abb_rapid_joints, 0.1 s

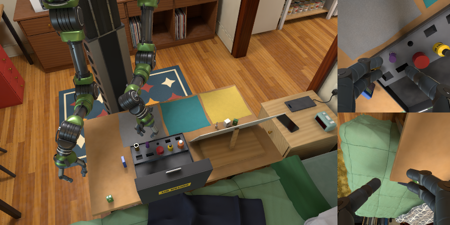R joints 35 11 102 -26 -78 -116, 521 -550 135, 31 -3 -95, 9 100 0, 41, tips 0 -30 146, 12 29 147, -12 29 147. L joints -47 29 76 -38 -91 -110, 539 -165 129, 1 -4 -100, 89 46 -1, 35, tips 0 27 145, 12 -25 147, -12 -25 146. Torso joints 669. Base. Camera 1204 -511 1198, -51 38 -77, 63 78 -4
T_ROB_R: MoveAbsJ [34.7,11.3,102.2,-26.4,-78.2,-115.7], vmax, fine, tool0;
T_ROB_R: g_MoveTo 41.3;
T_ROB_R: Set_thumb [0.0,-29.6,145.7];
T_ROB_R: Set_index [11.5,28.7,147.0];
T_ROB_R: Set_middle [-11.5,29.0,146.8];
T_ROB_L: MoveAbsJ [-47.1,29.4,76.1,-37.8,-90.5,-109.8], vmax, fine, tool0;
T_ROB_L: g_MoveTo 34.9;
T_ROB_L: Set_thumb [0.0,26.6,145.1];
T_ROB_L: Set_index [11.5,-25.5,146.6];
T_ROB_L: Set_middle [-11.5,-25.2,146.5];
Set_torso [668.7];
Set_base [0.0,0.0,0.0];

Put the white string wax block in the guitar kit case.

T_ROB_R: MoveAbsJ [34.8,11.3,102.2,-26.4,-78.1,-115.7], vmax, fine, tool0;
T_ROB_R: g_MoveTo 41.6;
T_ROB_R: Set_thumb [0.0,-29.4,145.7];
T_ROB_R: Set_index [11.5,29.0,147.0];
T_ROB_R: Set_middle [-11.5,29.2,146.8];
T_ROB_L: MoveAbsJ [-42.3,25.0,83.4,-38.2,-92.5,-109.4], vmax, fine, tool0;
T_ROB_L: g_MoveTo 35.5;
T_ROB_L: Set_thumb [0.0,26.0,145.1];
T_ROB_L: Set_index [11.5,-24.9,146.5];
T_ROB_L: Set_middle [-11.5,-26.2,146.5];
